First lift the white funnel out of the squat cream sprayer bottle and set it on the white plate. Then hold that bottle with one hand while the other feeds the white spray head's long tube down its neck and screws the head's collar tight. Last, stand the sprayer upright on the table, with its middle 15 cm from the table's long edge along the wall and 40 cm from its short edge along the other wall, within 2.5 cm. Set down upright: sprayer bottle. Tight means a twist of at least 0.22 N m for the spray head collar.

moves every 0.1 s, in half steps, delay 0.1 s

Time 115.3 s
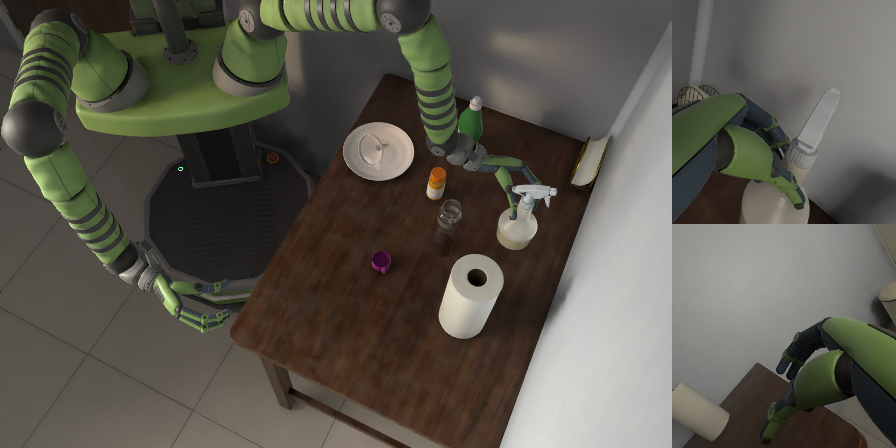C561 R430832387596527509510494401061t515503646i523579644m506578644e358731429 L602834439539555426409512461034t514487647i523438645m505438644e528721485

L498556504
L498540504
L497530502
L497518502
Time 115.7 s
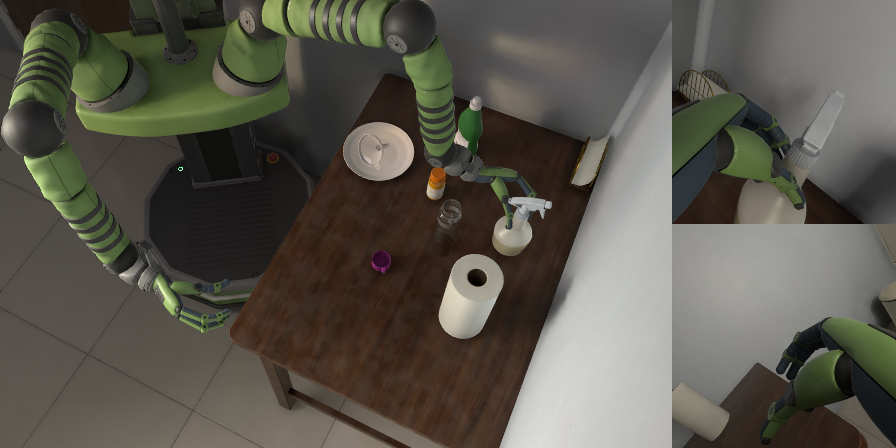C561 R430832387596527509510494401061t515503646i523579644m506578644e357731429 L602843440539555426409513461034t514487647i523438645m505438644e531729482

L498510501
hold
Li498518493m500506498
hold
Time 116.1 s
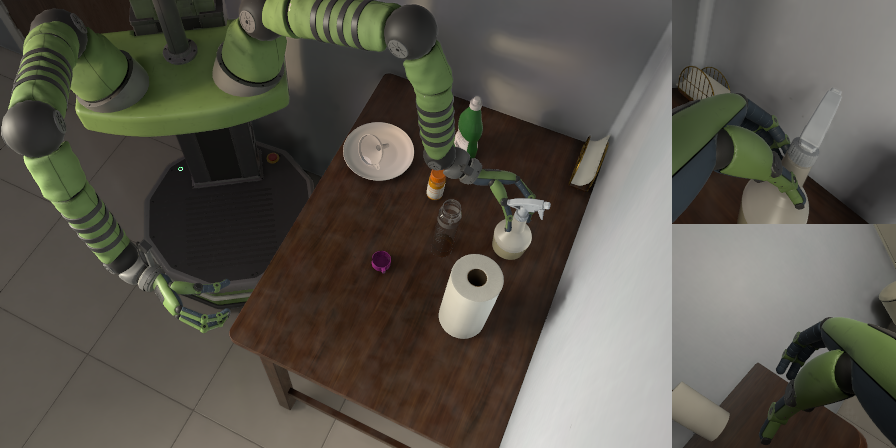C561 R429832387596527509510494401061t515503646i523579644m506578644e357731429 L602845439539555426409513461034t515487647i523438645m506438644e531730482

hold
hold
L498502504t501490501i499509497m500503499
Lt499500500i499500500m500501500
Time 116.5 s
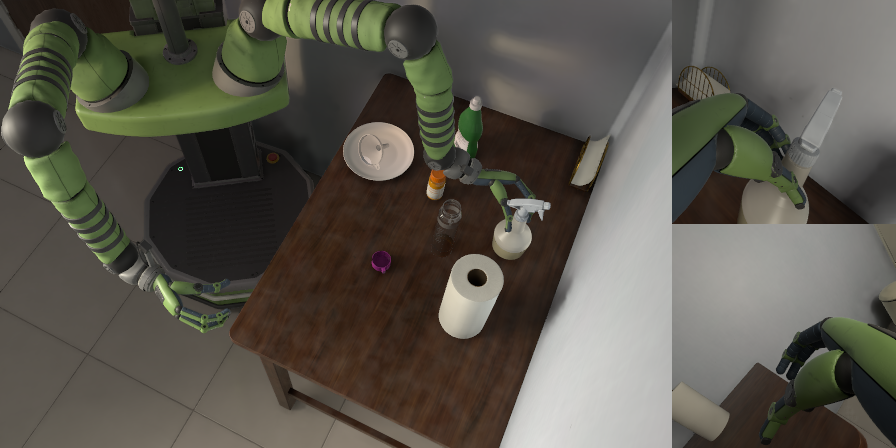C561 R429832387596527509510494401061t515503646i523579644m506578644e358731429 L602845439539555426409513461034t515487647i523438645m506438644e531730482

Lt500501500i500499500m500499500
Lt500501500i500498500m500498500
Lt501501500i500498500m500497500
Lt500502500i500497500m500497500
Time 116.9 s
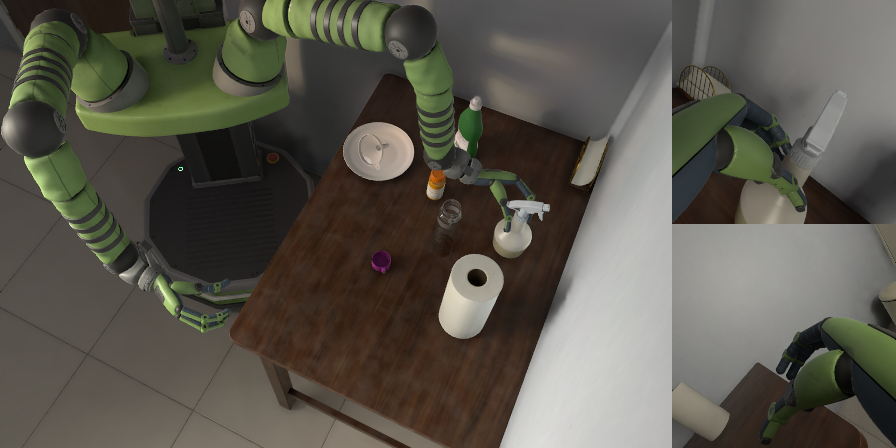C561 R430832387596527509511494401061t515503646i523579644m506578644e358731429 L602845440539555426409513461039t515490647i523435645m506436644e531730482

Lt500509498i500488499m500488499
Lt500513498i500486499m500486499
Lt500509498
Lt500502500i500496500
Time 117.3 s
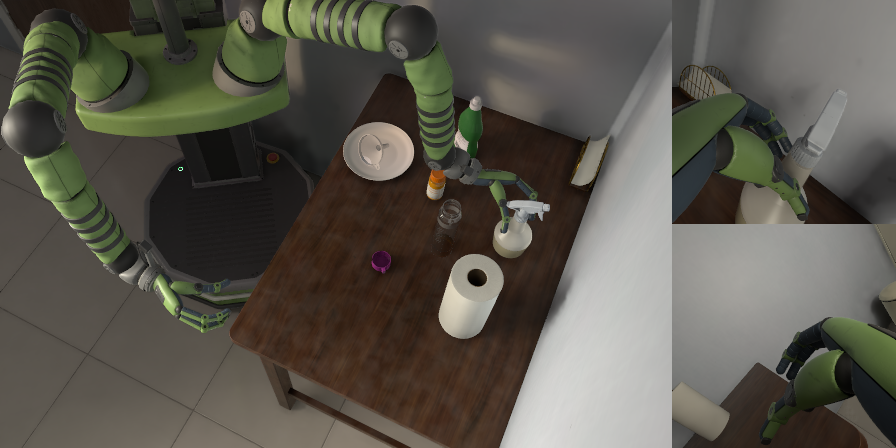C561 R430832387596527509510494401061t515503646i523579644m506578644e358731429 L602845440539555426409513461064t515501645i523422644m506422644e531731482

Lt500497500m500499500
Lt500496501
Lt500497500
hold
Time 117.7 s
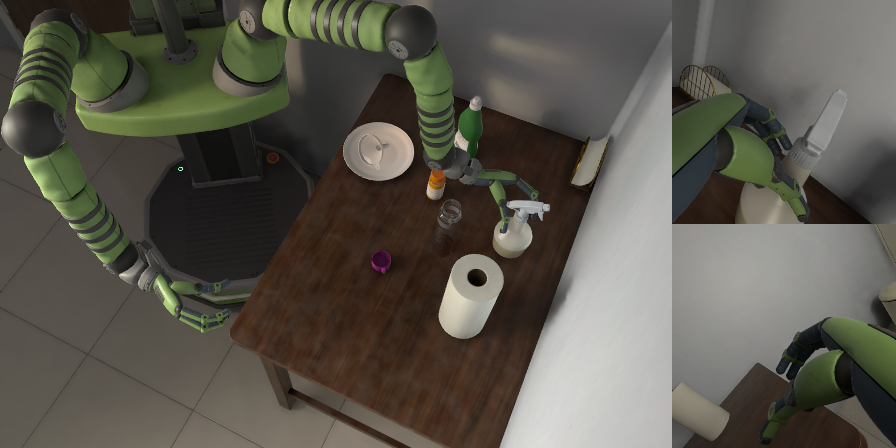C561 R430832387596527509510494401061t515503646i523579644m506578644e358731429 L602845440539555426409513461061t515498646i523421644m506421644e531730482

L497496502
L495492506
L490486514
L485480525
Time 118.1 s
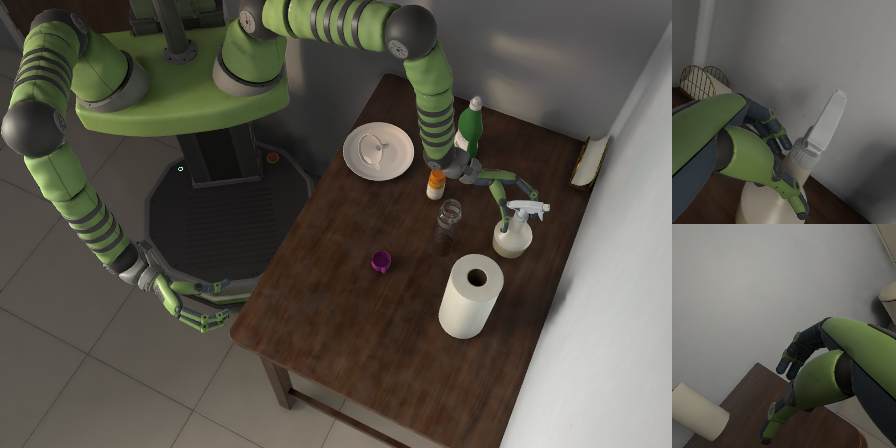C561 R430832387596527509510494401061t515503646i523579644m506578644e357731429 L602845440539555426409513461060t515497645i523421644m506421644e531730482

L480472535
L476464546
L472454555
L467444561
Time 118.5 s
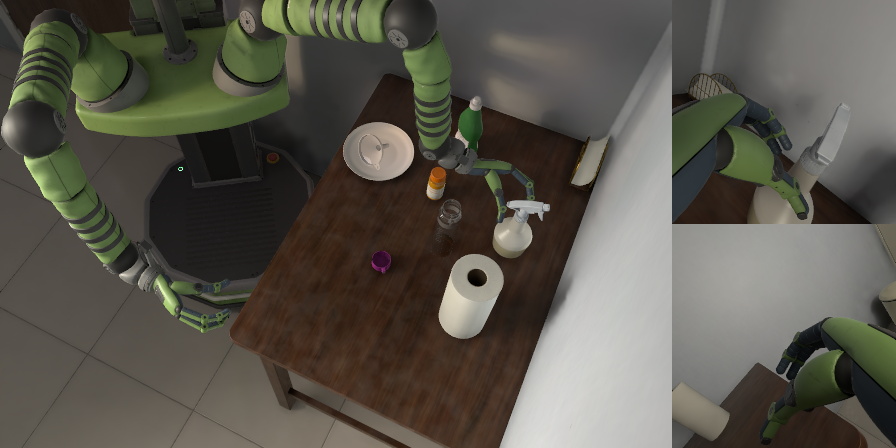C561 R430832387596527509510494401061t515503646i523579644m506578644e357731429 L598840447539555426409513461060t515497645i523421644m506421644e531724486

L466436564
L465428563
L468430556
L472432548
